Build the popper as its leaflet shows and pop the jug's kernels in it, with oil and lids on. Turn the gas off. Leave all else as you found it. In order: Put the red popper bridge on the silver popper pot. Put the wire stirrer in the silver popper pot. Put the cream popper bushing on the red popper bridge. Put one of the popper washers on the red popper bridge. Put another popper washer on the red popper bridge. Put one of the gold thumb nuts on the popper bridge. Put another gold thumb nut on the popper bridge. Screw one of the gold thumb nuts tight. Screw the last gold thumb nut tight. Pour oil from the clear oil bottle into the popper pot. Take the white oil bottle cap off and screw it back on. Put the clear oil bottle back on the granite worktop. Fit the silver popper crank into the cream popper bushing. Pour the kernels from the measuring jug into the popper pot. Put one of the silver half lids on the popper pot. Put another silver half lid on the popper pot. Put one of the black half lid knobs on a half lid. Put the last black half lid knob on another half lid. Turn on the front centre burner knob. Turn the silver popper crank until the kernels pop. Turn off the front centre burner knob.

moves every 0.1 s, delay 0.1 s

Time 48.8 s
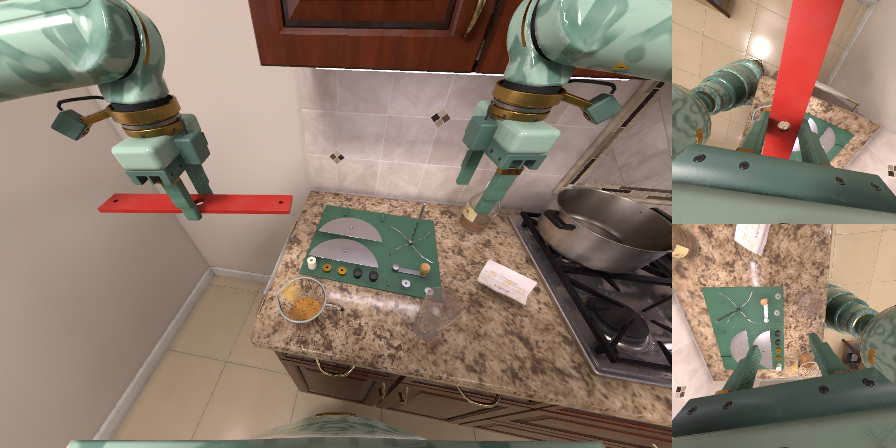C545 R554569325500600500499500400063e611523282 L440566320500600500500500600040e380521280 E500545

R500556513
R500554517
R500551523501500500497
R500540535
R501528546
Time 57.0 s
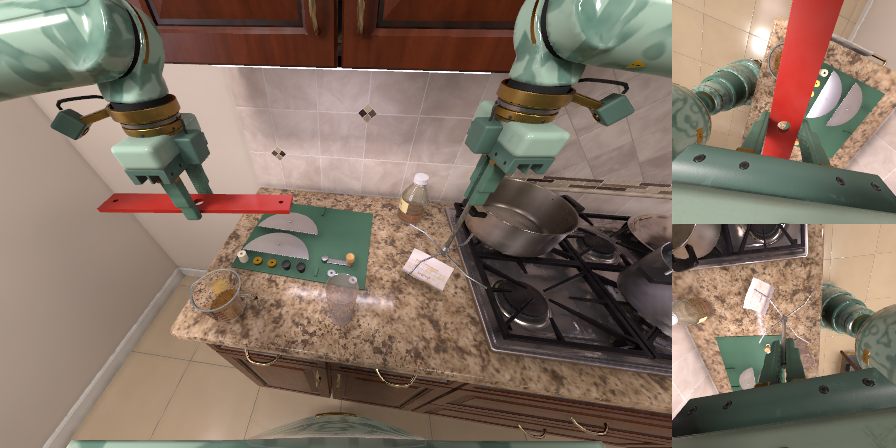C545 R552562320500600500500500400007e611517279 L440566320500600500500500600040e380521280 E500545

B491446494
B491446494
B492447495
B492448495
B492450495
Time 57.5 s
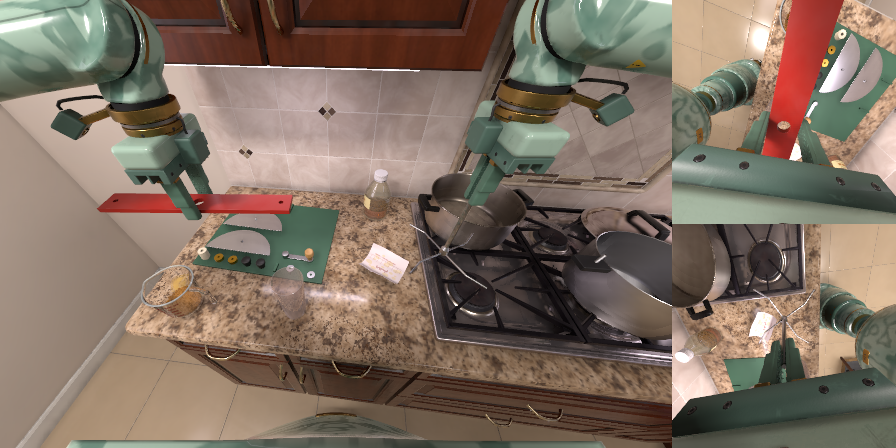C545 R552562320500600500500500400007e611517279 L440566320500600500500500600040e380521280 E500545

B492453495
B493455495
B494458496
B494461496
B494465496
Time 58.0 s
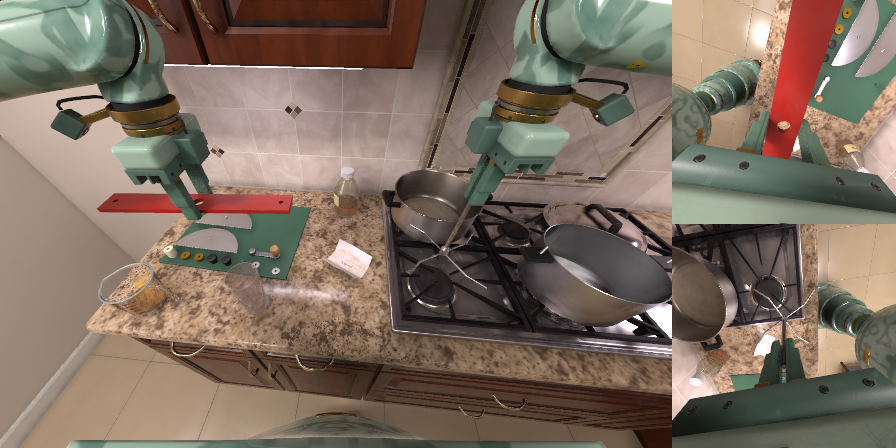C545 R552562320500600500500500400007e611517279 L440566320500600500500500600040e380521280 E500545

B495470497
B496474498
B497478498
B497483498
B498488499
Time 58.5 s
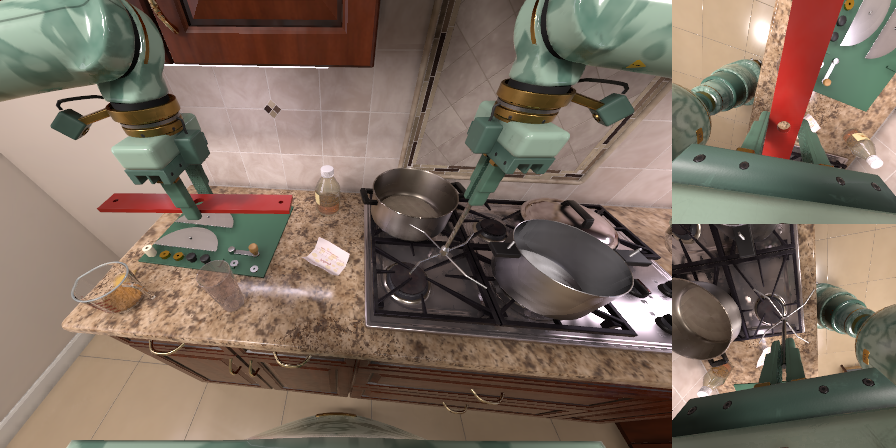C545 R552562320500600500500500400007e611517279 L440566320500600500500500600040e380521280 E500545

B499493499
B500497500
B500496500
B499492499
B499486498
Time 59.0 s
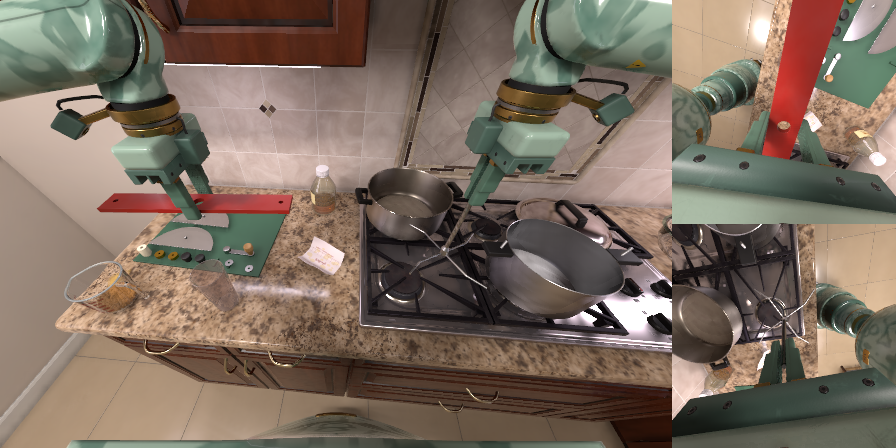C545 R552562320500600500500500400007e612517279 L440566320501600500500500600040e381521280 E500545

B499481498
B498476498
B498471497
B498466497
B497462497
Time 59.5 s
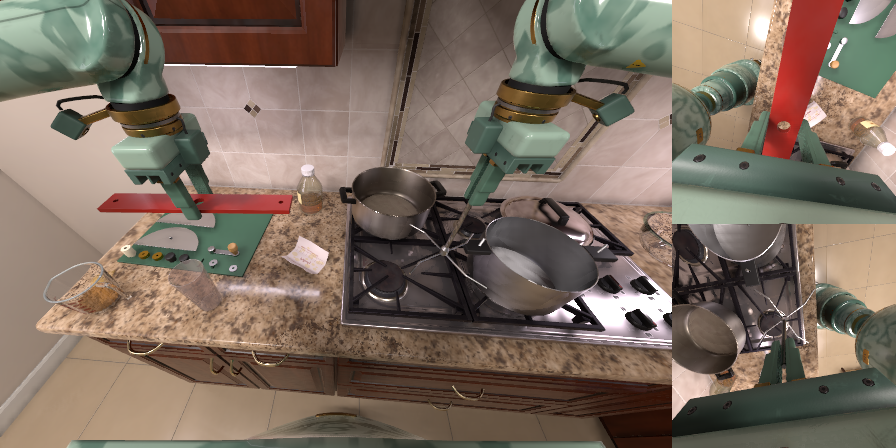C545 R552562320500600500500500400007e612517279 L440566320500600500500500600040e381521280 E500545

B497458496
B497455495
B497452496
B496449496
B496446495
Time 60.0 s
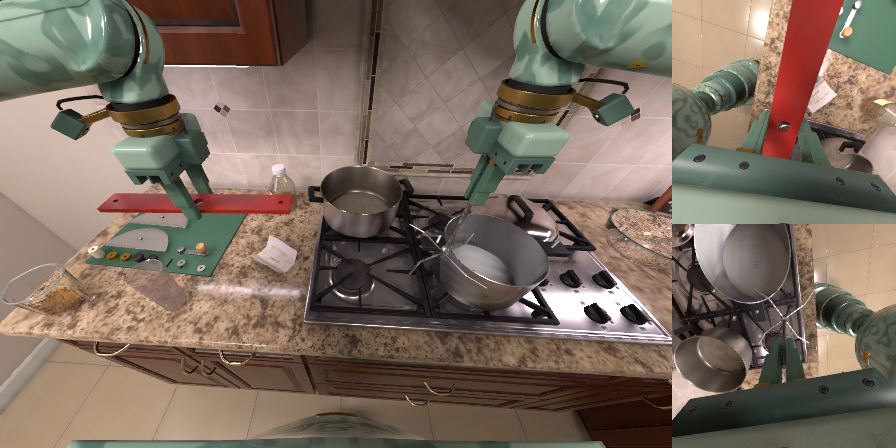C545 R552562320500600500500500400007e611517279 L440566320500600500500500600040e381521280 E500545

B496445494
B496444494
B496444495
B496444495
B496444495
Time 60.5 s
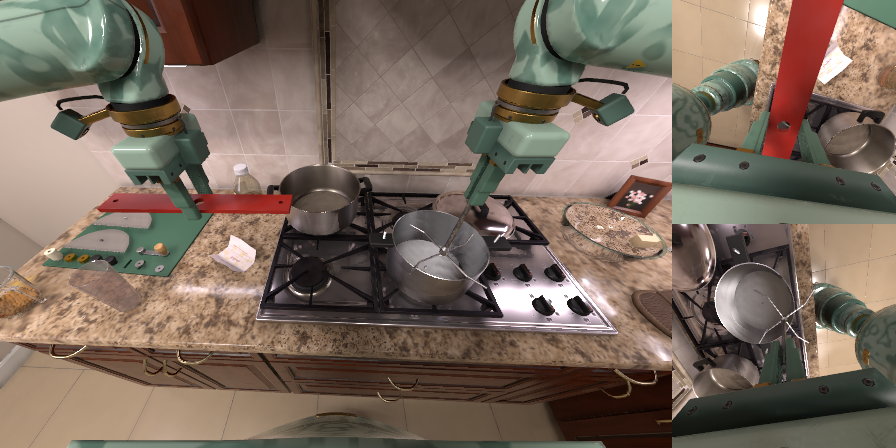C545 R552562320500600500500500400007e611517279 L440566320500600500500500600040e380521280 E500545

B496445495
B496447495
B496448495
B497451495
B497453495
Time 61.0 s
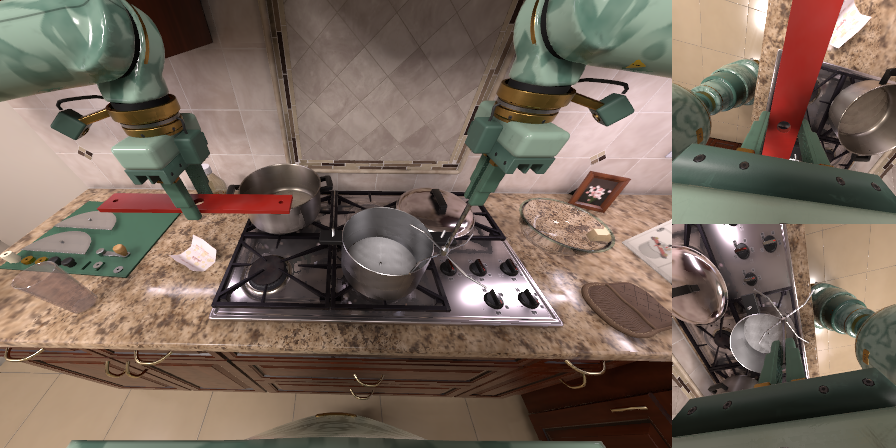C545 R552562320500600501500501400007e611517279 L440566320500600500500500600040e380521280 E500545

B497457496
B497461497
B497465497
B498470497
B498473497
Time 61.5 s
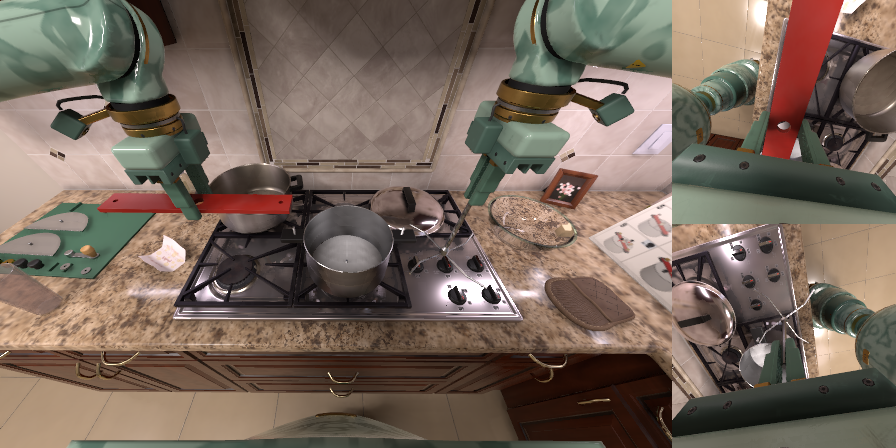C545 R552562320500600501500501400007e611517279 L440566320500600500500500600040e380521280 E500545

B499479498
B499484499
B499490499
B499495499
hold
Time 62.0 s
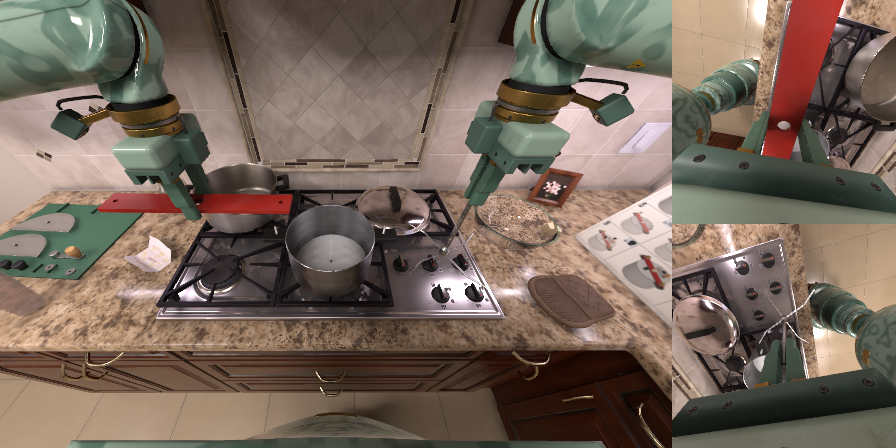C545 R552562320500600500500500400007e611517279 L440566320500600500500500600040e380521280 E500545

hold
hold
hold
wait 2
R478500509
R456501518
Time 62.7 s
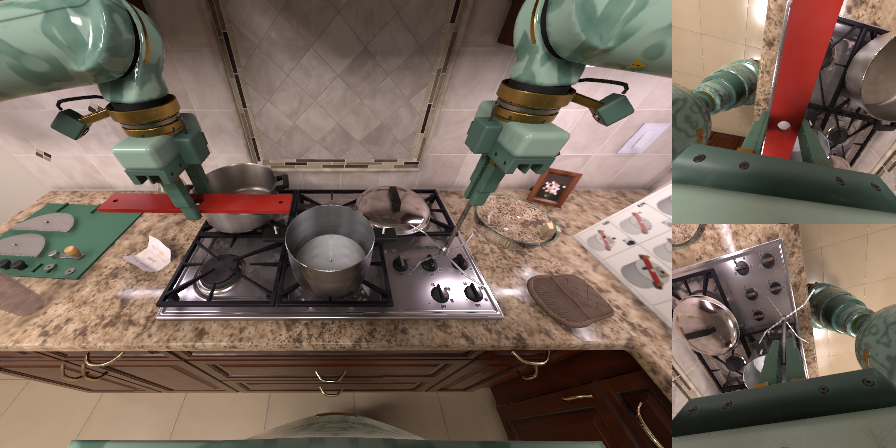C545 R551562320500600501500501400007e608517281 L440566320500600500500500600040e380521280 E500545

R446502522
R445502523
R447501522
R448501521
R447501521
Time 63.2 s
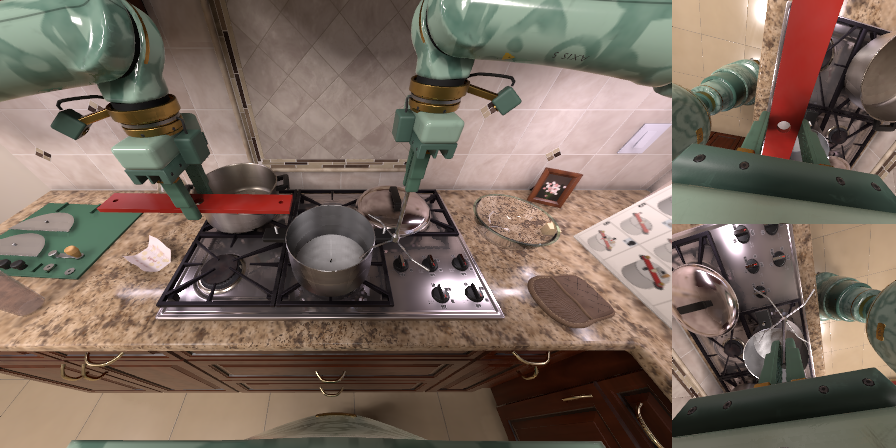C545 R524563332500600500500500400007e583514297 L440566320500600500500500600040e380521280 E500545

R446502522
R446502523
R449502521
R463501515
R479500508
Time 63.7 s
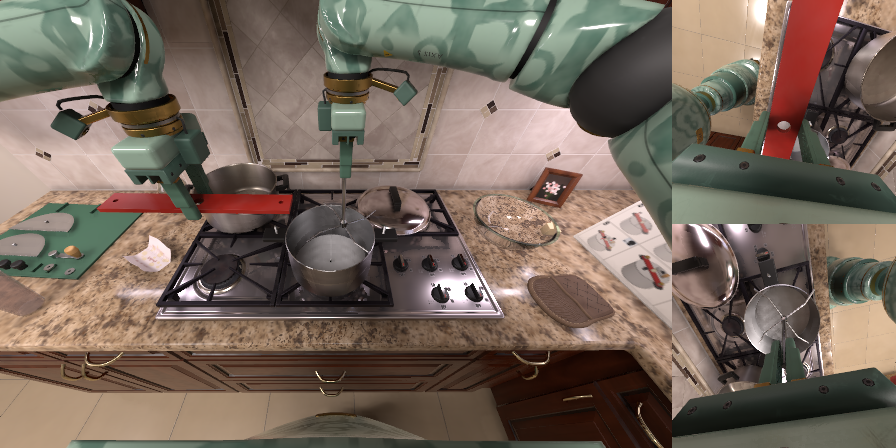C545 R497564344500600499500499400007e554517302 L440566320500600500500500600040e381521280 E500545

R491500503
R498499500500500500500
hold
hold
hold
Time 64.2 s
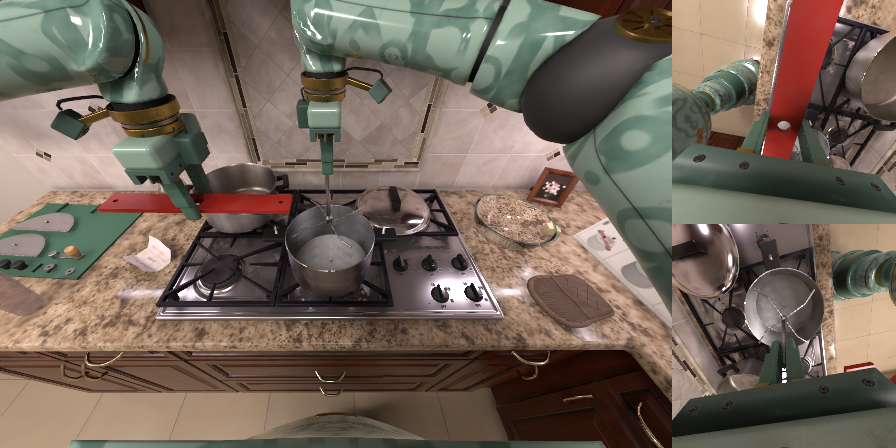C545 R493564345500600500500500400007e551517303 L440566320500600500500500600040e380521280 E500545

hold
R501500500
hold
R500499500
hold
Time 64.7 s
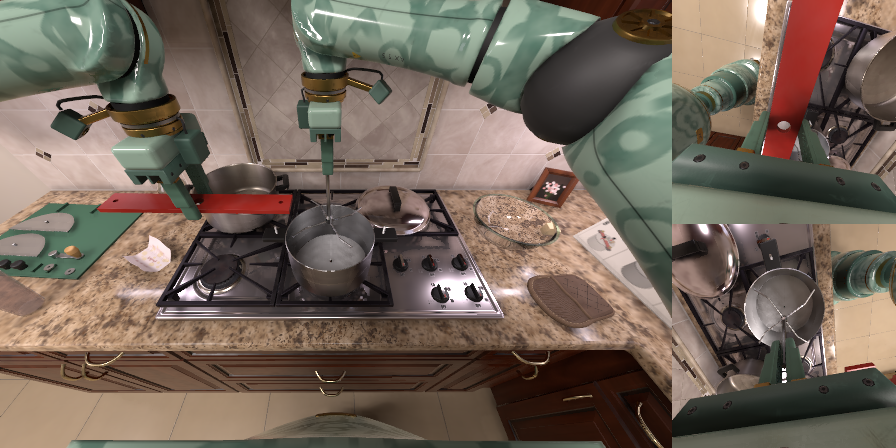C545 R493564345500600500500500400007e550517303 L440566320500600500500500600040e380521280 E500545

hold
hold
R501509499
R501520498
R502529498
R501534499
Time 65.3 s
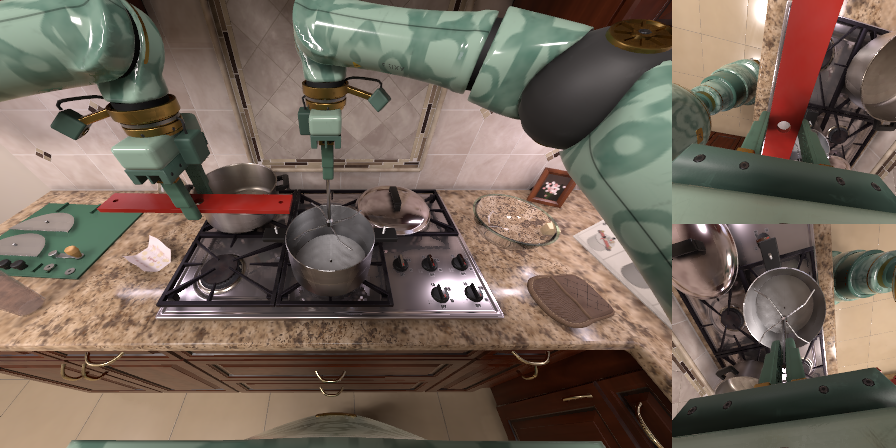C545 R493570345500600500500500400007e552521304 L440566320500600500500500600040e380521280 E500545

R500539499
R500541499
R500543499
R500541500
R500531499500500501500
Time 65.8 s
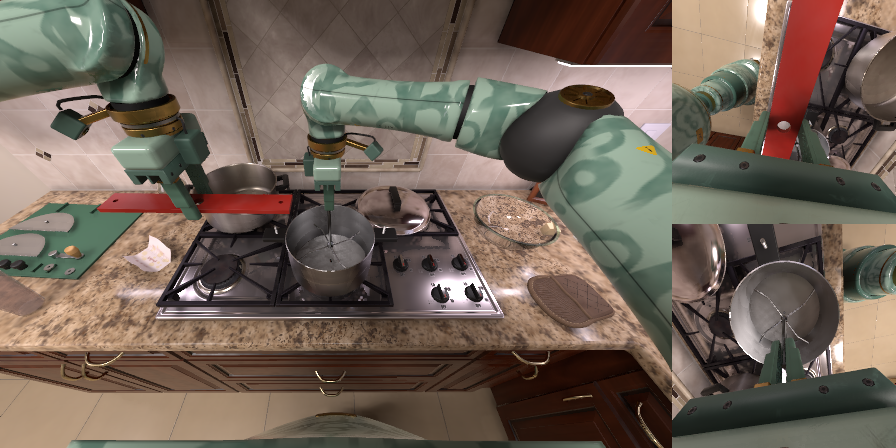C545 R493592345501600500500500400007e554534307 L440566320500600500500500600040e380521280 E500545

R500518499
R500507499
hold
R500499499
hold
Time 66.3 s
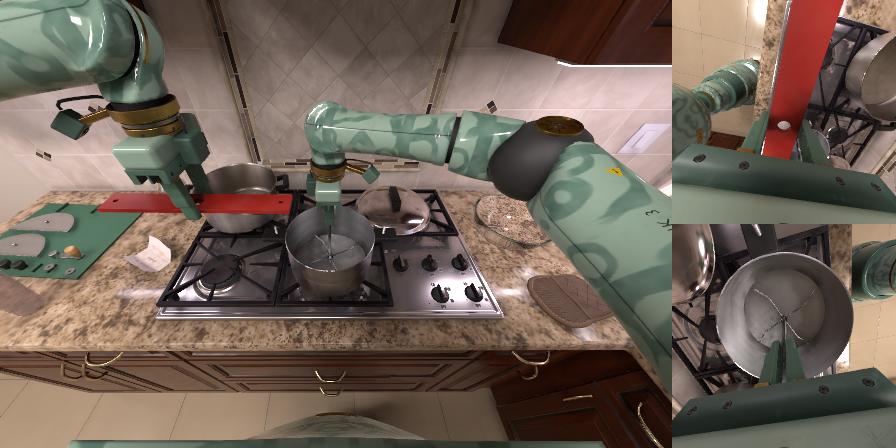C545 R493599345500600500500500400007e555538307 L440566320500600500500500600040e380521280 E500545

R501500499
R501501499
R501503499
R501505499
R501507499
R501507500
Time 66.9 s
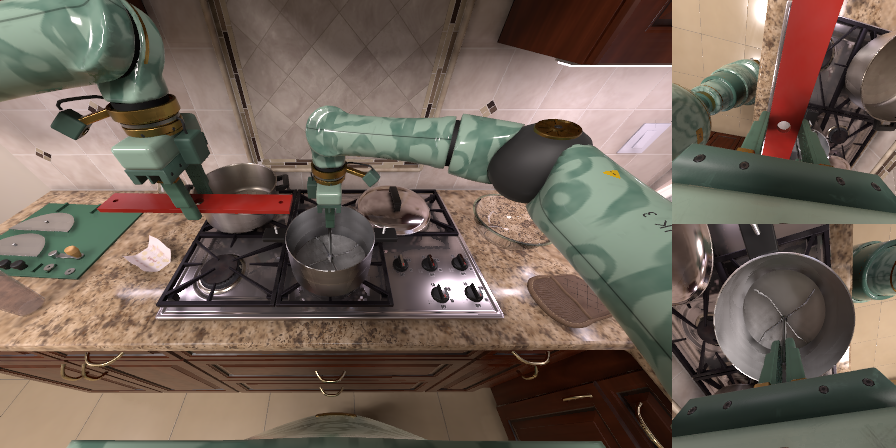C545 R494601345500600500500500400007e555539307 L440566320500600500500500600040e380521280 E500545

R501506500
R500503499
hold
hold
R500501500
R500503500
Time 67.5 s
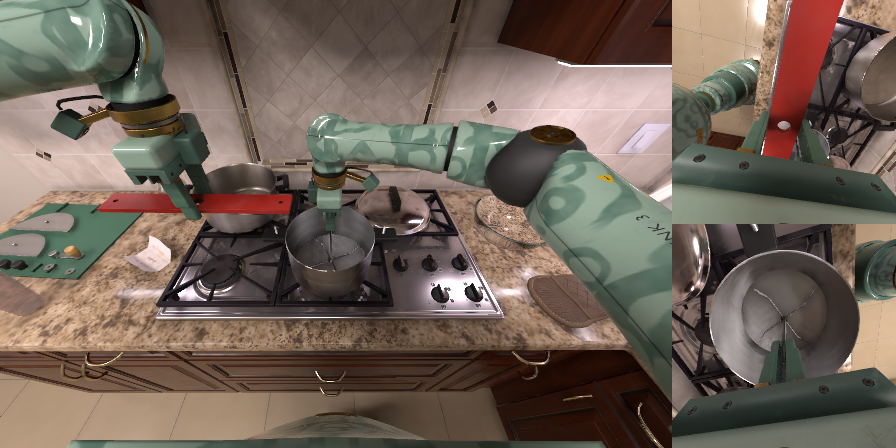C545 R494603345500600500500500400007e555540307 L440566320500600500500500600040e380521280 E500545

R500503499
R500501499500500500533
hold
hold
hold
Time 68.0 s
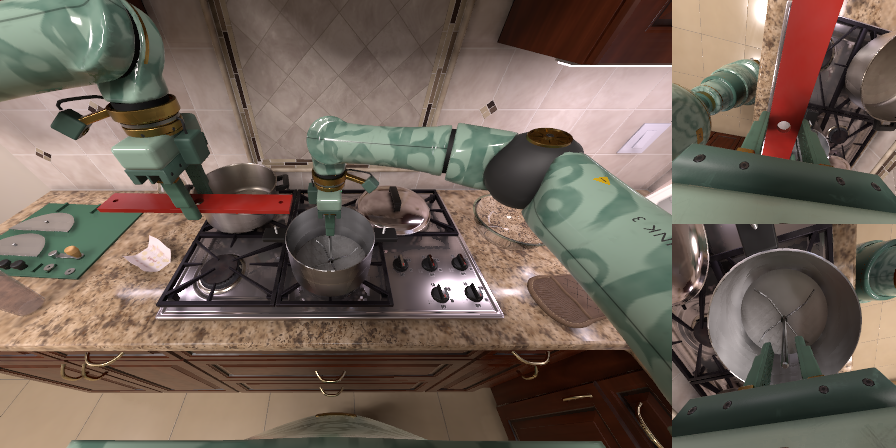C545 R494604345500600500500500400040e555541308 L440566320500600500500500600040e380521280 E500545

R501497499
R501481499e501485499
R505466498 L503500500
R520466492 L519508504500501500500
R537475485 L536517508500503500500
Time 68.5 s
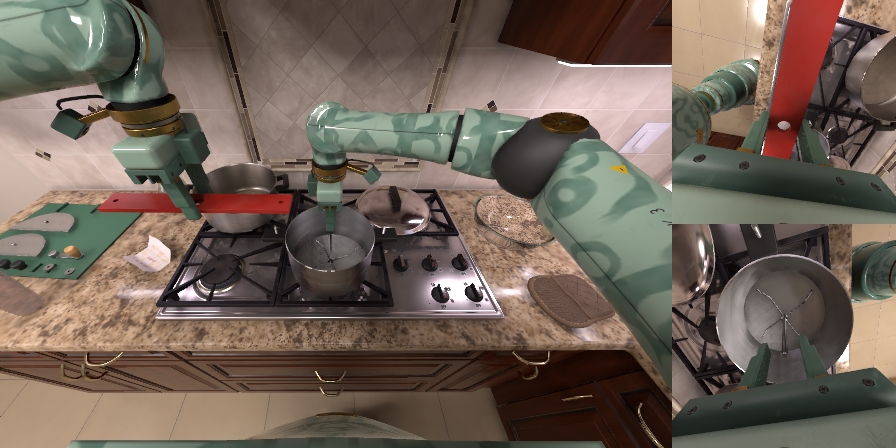C545 R496595344500600500500500400040e560533307 L441567320500600500500500600040e383521282 E500545

R552488481 L546522511500504500500
R559496478 L548522511501503500500
R559499476500501499500 L546522511501503500500
R558499475 L545522510501504500500
R559500475499500499500 L545522510500504499500
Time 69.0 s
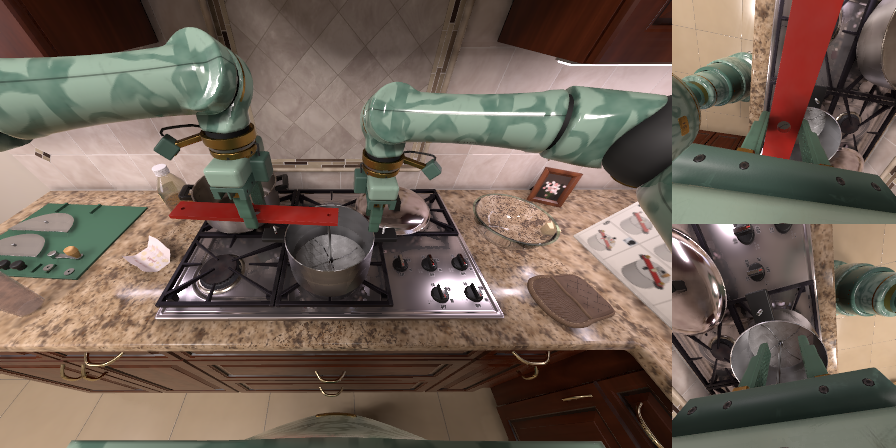C545 R523590334500600501499501400040e590529299 L464579326500600500506500600040e401526297 E500545

R560500476 L545521511501503499500
R559500476 L545522512501503500500
R554500477 L543521510501503500500
R535500485 L532515507
R513500494 L519508504
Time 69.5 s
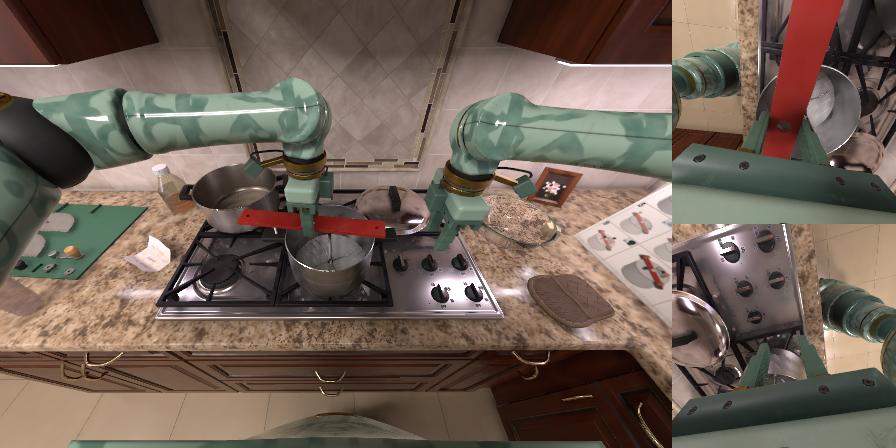C545 R552590322499600501499501400040e613532282 L487591332499600499512501599040e421533306 E500545

L507503503
L501501501
hold
hold
hold
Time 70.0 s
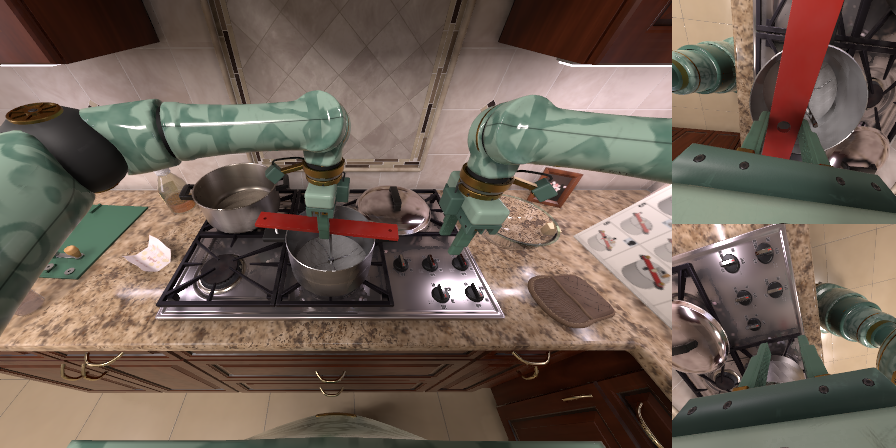C545 R553590321500600500499500400040e613532282 L491592333500600500512500599040e423534306 E500545

hold
hold
R499500500
hold
hold
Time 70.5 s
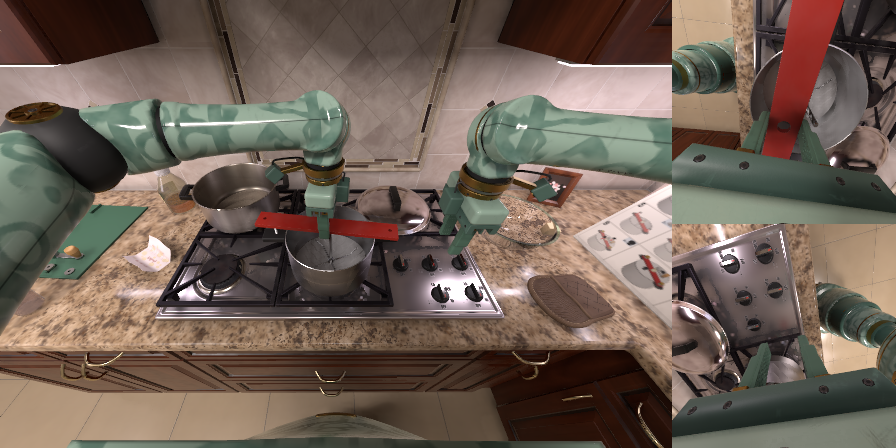C545 R553590321500600500499500400040e613532282 L491592333500600500512500599040e423534306 E500545

hold
L498501494500492500500
L497503491500485500500
L499500497500488500500
L502495506
L503495507
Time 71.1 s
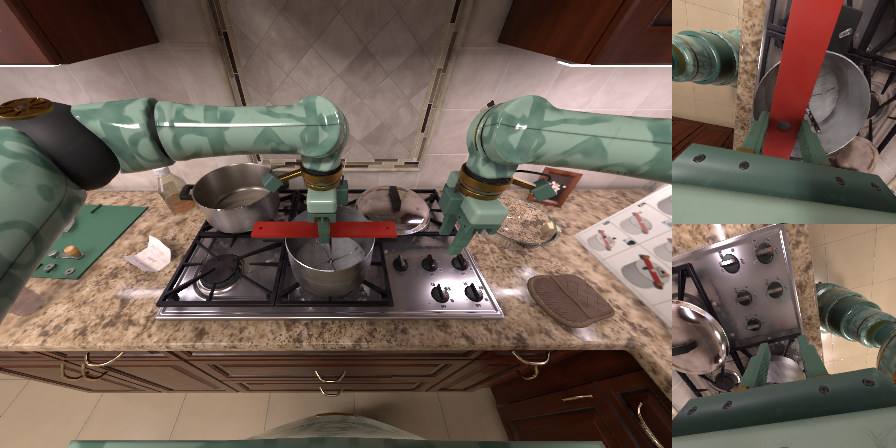C545 R553590321500600500499500400040e613532282 L490593332500600500497500600040e423532306 E500545

hold
hold
hold
hold
L501500512
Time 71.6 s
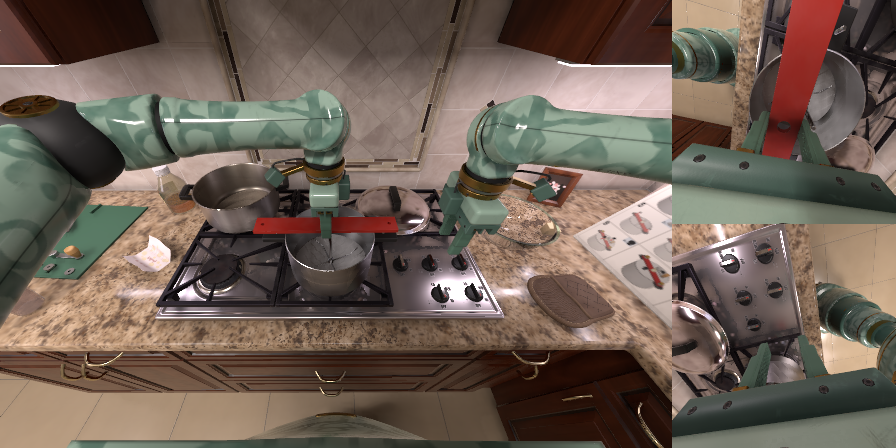C545 R553590321500600500499500400040e613532282 L491592333500600500497500600040e424532306 E500545

L502502525500501500500
L503506528500502500500
L503512523
L502520513501501499500
L500525504
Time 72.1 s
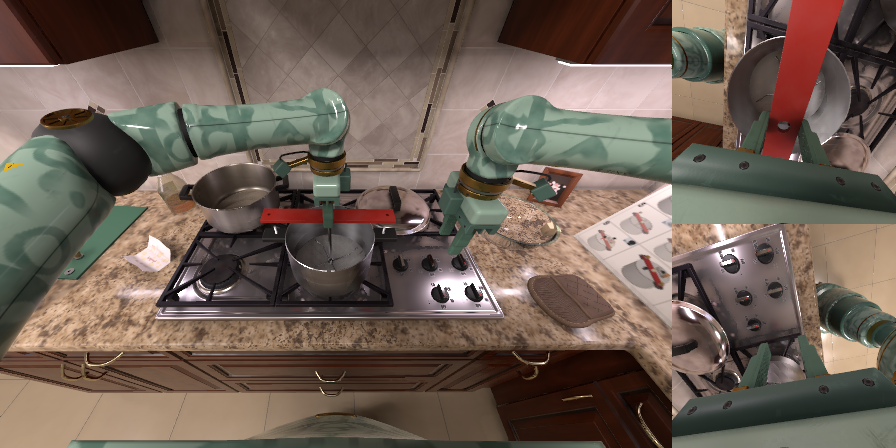C545 R553590321500600500499500400040e613532282 L492596344500600499499501600040e430538307 E500545

L499520499
L499510499
L500504500
L500504500
hold
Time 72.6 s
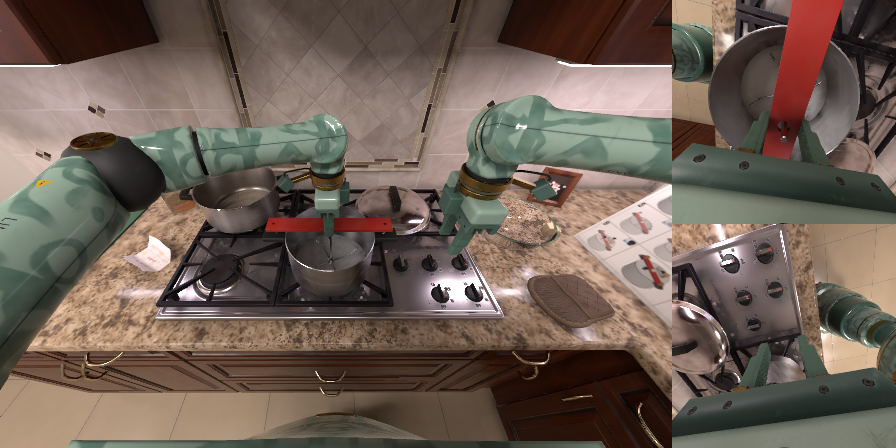C545 R553590321500600500499500400040e613532282 L492604345500600500500500600040e429543308 E500545

L500500499
hold
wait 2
L500503499
L500507499
L500510499
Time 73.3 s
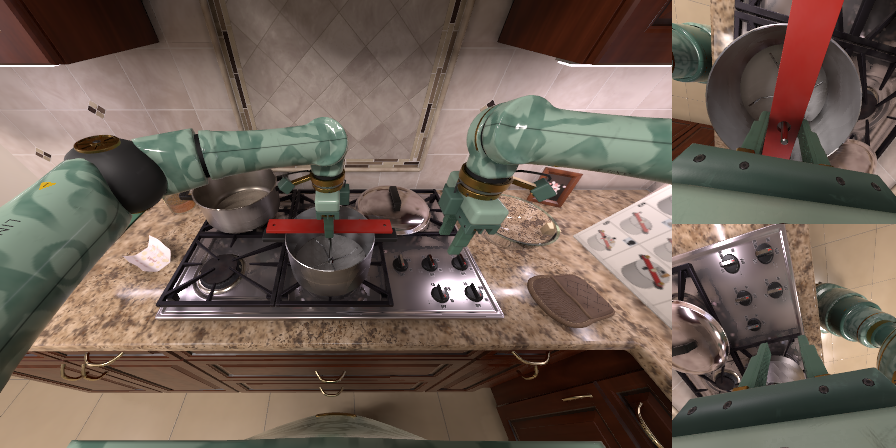C545 R553590321500600500499500400040e613532282 L492606344500600500500500600040e430544308 E500545

L500509500
L500507500
L500505499
hold
L499500499500500501500
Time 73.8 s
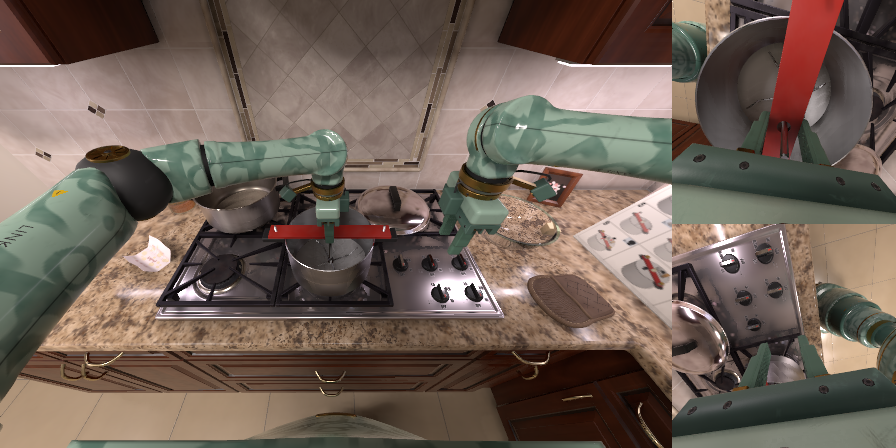C545 R553590321500600500499500400040e613532282 L492610344501600500499500600040e430546308 E500545

hold
hold
hold
L499500499500500501520
hold
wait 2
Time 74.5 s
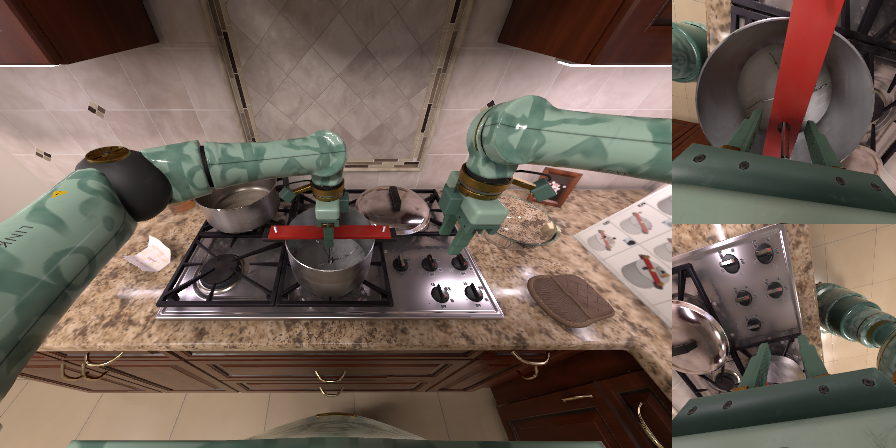C545 R553590321500600500499500400040e613532282 L492610344500600500499500600060e430546308 E500545

L500496500
L500481500
L499465499
L494458496
L485462492
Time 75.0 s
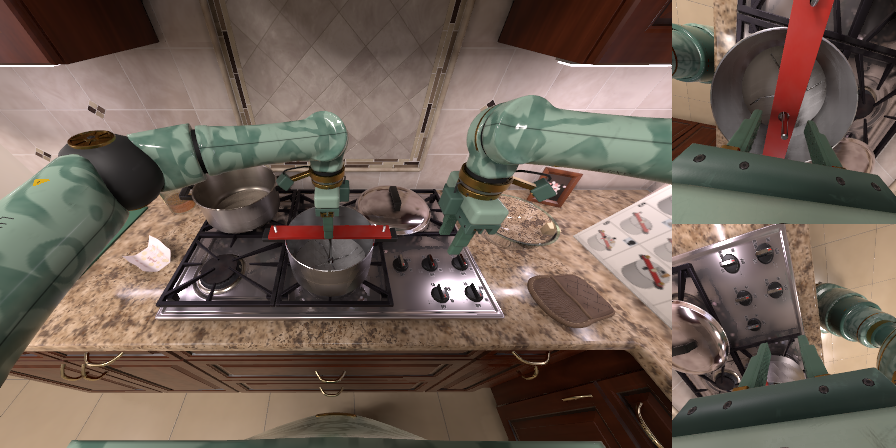C545 R553590321500600500499500400040e613532282 L491598344500600500499500600060e428539307 E500545

L468475486
L452489479
L444498475
L442500475499501500500
L443500475
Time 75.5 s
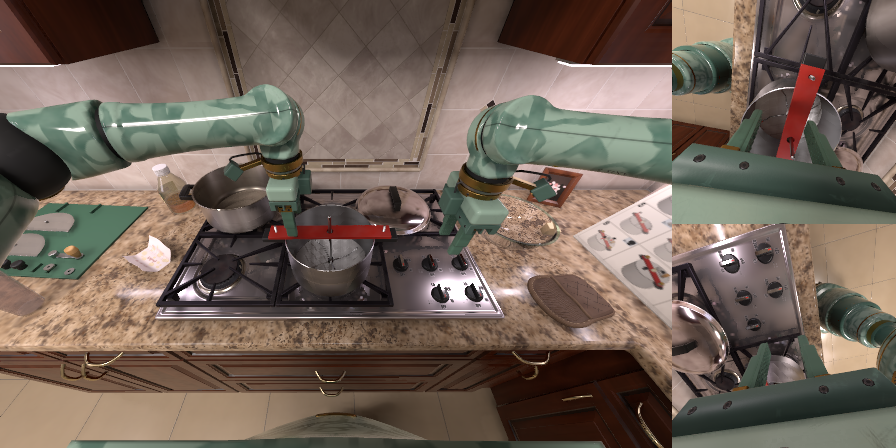C545 R553590321500600500499500400040e613532282 L467591334501600501500499600060e403534300 E500545

L444500474
L443501474
L446501476
L466501484
hold
